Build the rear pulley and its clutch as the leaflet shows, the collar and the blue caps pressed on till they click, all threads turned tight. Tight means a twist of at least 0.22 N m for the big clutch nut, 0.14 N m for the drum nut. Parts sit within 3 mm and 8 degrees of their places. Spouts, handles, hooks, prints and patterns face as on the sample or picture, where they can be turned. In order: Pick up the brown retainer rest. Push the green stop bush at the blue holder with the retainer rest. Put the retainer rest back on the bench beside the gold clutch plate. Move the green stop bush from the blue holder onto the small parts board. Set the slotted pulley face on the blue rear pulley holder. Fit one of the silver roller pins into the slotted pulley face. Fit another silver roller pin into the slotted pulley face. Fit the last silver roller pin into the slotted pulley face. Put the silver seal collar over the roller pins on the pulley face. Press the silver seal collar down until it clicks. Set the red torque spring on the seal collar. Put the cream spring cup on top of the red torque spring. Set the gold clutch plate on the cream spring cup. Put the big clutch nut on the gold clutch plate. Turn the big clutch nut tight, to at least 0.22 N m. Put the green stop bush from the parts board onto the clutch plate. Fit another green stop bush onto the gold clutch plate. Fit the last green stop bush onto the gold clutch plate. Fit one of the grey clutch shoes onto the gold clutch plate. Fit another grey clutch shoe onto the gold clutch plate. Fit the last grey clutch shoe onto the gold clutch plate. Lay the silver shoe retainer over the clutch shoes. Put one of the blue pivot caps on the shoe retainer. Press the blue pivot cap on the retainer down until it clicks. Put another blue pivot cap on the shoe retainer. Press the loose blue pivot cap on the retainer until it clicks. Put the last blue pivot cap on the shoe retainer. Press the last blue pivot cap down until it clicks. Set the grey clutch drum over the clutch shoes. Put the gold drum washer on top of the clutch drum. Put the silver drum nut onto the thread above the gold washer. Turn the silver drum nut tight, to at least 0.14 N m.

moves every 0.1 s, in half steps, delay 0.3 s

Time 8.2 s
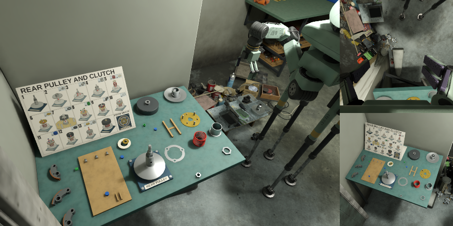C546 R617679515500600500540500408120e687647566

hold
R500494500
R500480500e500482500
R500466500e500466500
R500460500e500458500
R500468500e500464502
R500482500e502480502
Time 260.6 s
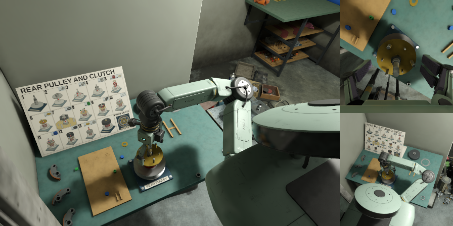C546 R494678376500600500544500590114e574633415

R576494525500484500460
R588522533500482500460e600536489
R591538538500482500460e615530473
R588544542501482498460e621516453
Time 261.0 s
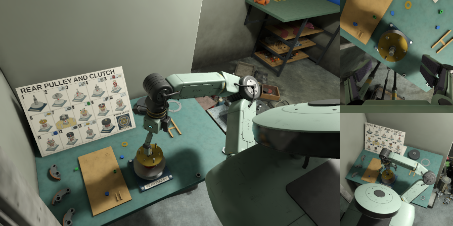C546 R503667379500600500538500592109e584635413

R585544545499480498464e613516445
R586542547499482498500e608514435
R585540545500482500500e603512425
R590540540502482501500e594518418
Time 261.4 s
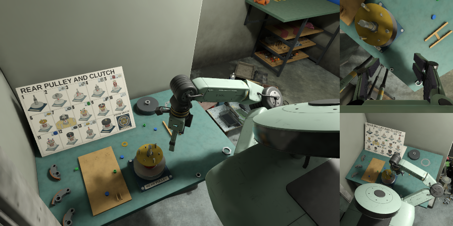C546 R523675388500600500525500597074e611641404

R592540534502482499500e587508407
R592540528501482498500e580506401
R592538520500484500500e568512400
R596540515500482500500e562528402
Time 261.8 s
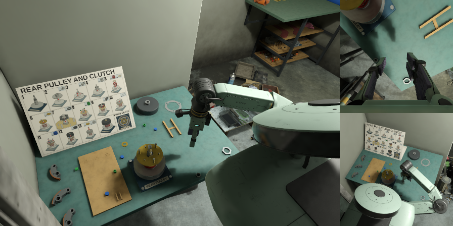C546 R542684397499600500511500599052e633644386

R595540510501482498500e554524399
R592540507501482498500e543530407
R582536506502484499500e533526414
R563528507501488498500e519504432
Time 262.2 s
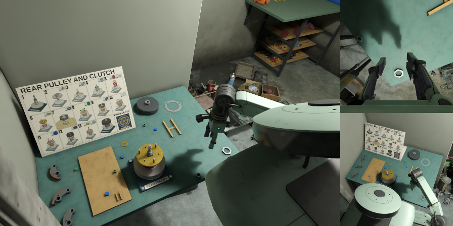C546 R564693401499600499498501600052e647649363

R539518503501492498500e508496459
R518508501
hold
hold
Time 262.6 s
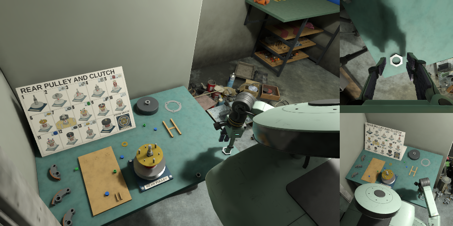C546 R580701402500600499487501599052e652652348

hold
hold
hold
hold
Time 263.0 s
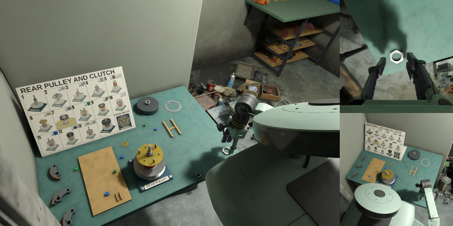C546 R581701403500600500486500599052e652652347

hold
R500508500500498500500
R502516501
R502524501
R502530501
R502524501500498500500
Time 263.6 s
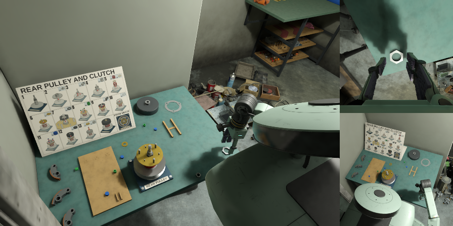C546 R581702403500600500485500599052e652653348

R502512501
R500504500
hold
R500500500500500500483
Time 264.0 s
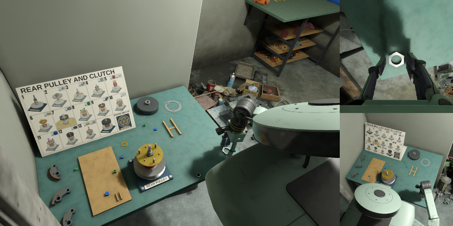C546 R582708403500600500485500599052e652656347

hold
hold
hold
hold
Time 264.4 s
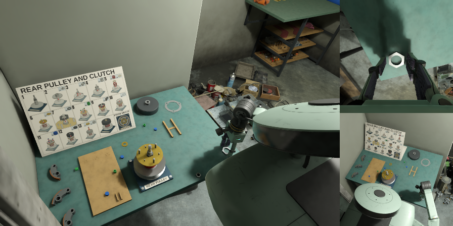C546 R582708403500600500484500599046e652656347

hold
R500500500500500500494
hold
hold
hold
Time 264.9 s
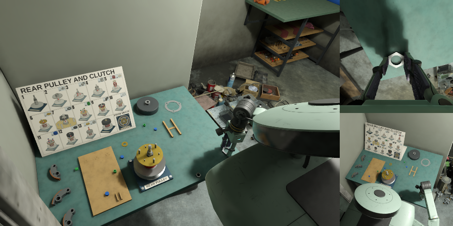C546 R582708403500600500484500599039e652656347

hold
hold
hold
R500500500
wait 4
R500492500
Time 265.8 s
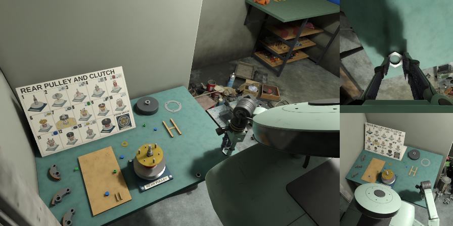C546 R582707403500600500484500599033e652656347

R500484500500500500519
R500480500
R500482500
R500484500
R500486500500502500500
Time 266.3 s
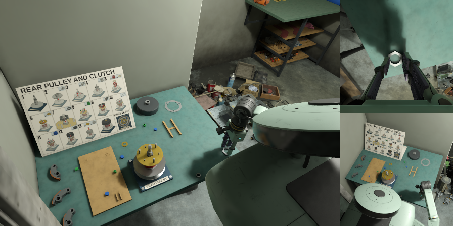C546 R582704403500600500485500599039e652654347

R500492500
R500496500
R500498500
hold
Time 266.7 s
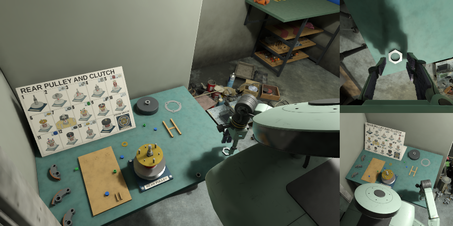C546 R582702403500600500485500599052e652653347

hold
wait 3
R500506500
R499516498
R499526496
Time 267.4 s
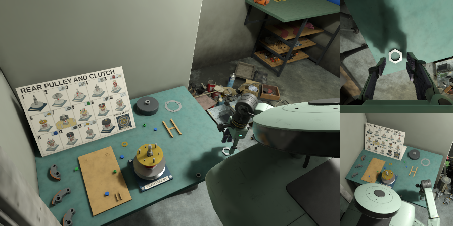C546 R582701403500600500485500599052e652653347

R501530496
R501522498
R500512500
hold
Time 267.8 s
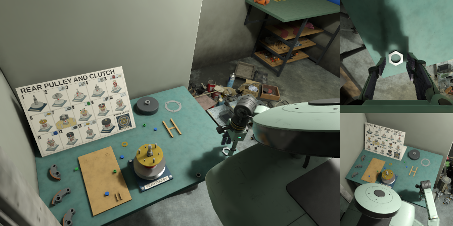C546 R582706402500600500485500599052e652655347

R500502500
R500500500500500500483
hold
hold
hold
